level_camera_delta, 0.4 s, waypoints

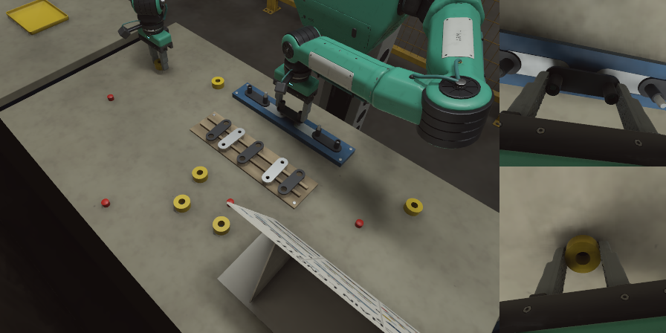R -281 726 973, -1 100 0, -74 0 68, 38. L 131 685 720, 0 100 1, -75 -1 66, 78. Base. Camera 742, 2 80 60, 100 -2 0

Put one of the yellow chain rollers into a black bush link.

R503435498500500500490 L501520500500500500514 B500500500
